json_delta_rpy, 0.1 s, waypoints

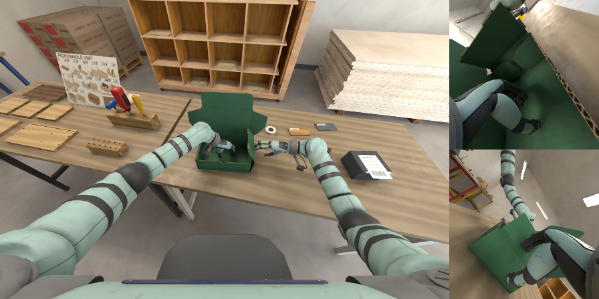R 501 -166 81, 26 61 -75, 7 76 64, 55, tips 13 5 104, 18 73 106, 4 73 105. L 528 -7 15, 1 0 -100, -26 97 0, 43, tips 13 -12 104, 18 -70 106, 3 -66 105. Base. Head 0 49. Camera 90 -3 609, 62 0 -78, 0 -100 0

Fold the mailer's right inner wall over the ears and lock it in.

{"right": {"position": {"x": 8.0, "y": 42.2, "z": 4.3}, "rotation": {"roll": -1.6, "pitch": 0.0, "yaw": 0.0}, "grip": 0.69, "thumb": {"thumb_x": -0.1, "thumb_y": 0.4, "thumb_z": 0.0}, "index": {"index_x": 0.0, "index_y": -0.1, "index_z": -1.0}, "middle": {"middle_x": 0.1, "middle_y": -0.8, "middle_z": 0.7}}, "left": {"position": {"x": -0.7, "y": 4.5, "z": -10.4}, "rotation": {"roll": 0.3, "pitch": 0.0, "yaw": -0.3}, "grip": 0.61, "thumb": {"thumb_x": 0.6, "thumb_y": 9.3, "thumb_z": 0.1}, "index": {"index_x": -1.0, "index_y": 6.5, "index_z": 0.0}, "middle": {"middle_x": 0.0, "middle_y": -2.0, "middle_z": 1.0}}, "base": {"forward": 0.1, "left": 0.3, "turn_left": 0.0}, "head": {"pan": 0.6, "tilt": 0.0}}
